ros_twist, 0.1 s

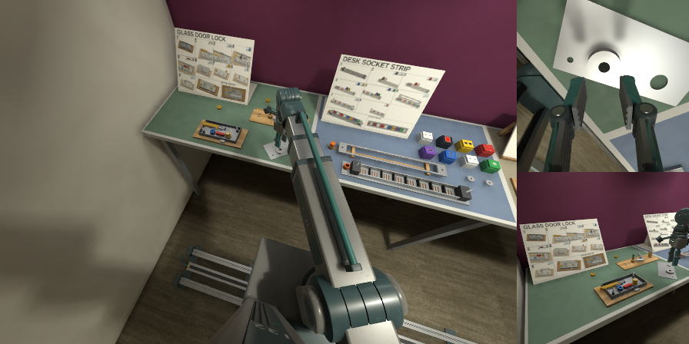R 579 253 954, 0 0 -100, 89 -46 0, 32. Camera 19 189 1642, 48 14 -86, 29 -96 0

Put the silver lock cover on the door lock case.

twist: {linear: {x: 0.001, y: -0.003, z: -0.007}, angular: {x: 0.00, y: 0.00, z: 0.00}}
gripper: {position: 0.032}
